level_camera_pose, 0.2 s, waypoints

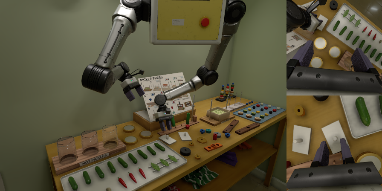R 141 522 971, 21 86 -46, -91 0 -41, 30. L -35 315 966, 52 79 -32, -50 -2 -86, 94. Base. Camera 594, 0 31 95, 100 0 0
R535630493521586454409500459030 L491579492552579468450498414094 B500500500

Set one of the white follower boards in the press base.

R535631492520587454408500460030
